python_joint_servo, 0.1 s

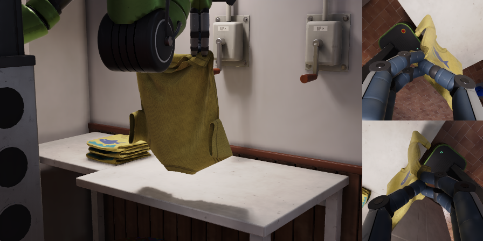R joints -16 -9 138 15 -92 162, 393 -99 367, 0 0 -100, -77 -64 0, 0, tips 0 -4 140, 12 5 144, -12 3 143. L joints -18 -8 138 14 -92 163, 394 90 367, -1 0 -100, 76 -65 -1, 0, tips 0 2 140, 12 -6 144, -12 -1 142. Torso joints 816. Base. Camera -561 -830 431, 76 62 -18, 63 -77 -1
right.servo_j([-0.287, -0.149, 2.413, 0.259, -1.609, 2.831])
right.gripper.move(0.000)
right.move_thumb(0.000, -0.004, 0.140)
right.move_index(0.012, 0.005, 0.144)
right.move_middle(-0.012, 0.003, 0.143)
left.servo_j([-0.318, -0.139, 2.403, 0.246, -1.607, 2.849])
left.gripper.move(0.000)
left.move_thumb(0.000, 0.002, 0.140)
left.move_index(0.012, -0.006, 0.144)
left.move_middle(-0.012, -0.001, 0.142)
torso.move(0.816)
base.move(0.000, 0.000, 0.000)

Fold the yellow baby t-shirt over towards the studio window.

right.servo_j([-0.294, -0.187, 2.434, 0.260, -1.594, 2.825])
right.gripper.move(0.001)
right.move_thumb(0.000, 0.019, 0.125)
right.move_index(0.012, -0.015, 0.132)
right.move_middle(-0.012, -0.015, 0.133)
left.servo_j([-0.334, -0.176, 2.424, 0.236, -1.588, 2.857])
left.move_thumb(0.000, -0.019, 0.125)
left.move_index(0.012, 0.016, 0.132)
left.move_middle(-0.012, 0.014, 0.132)
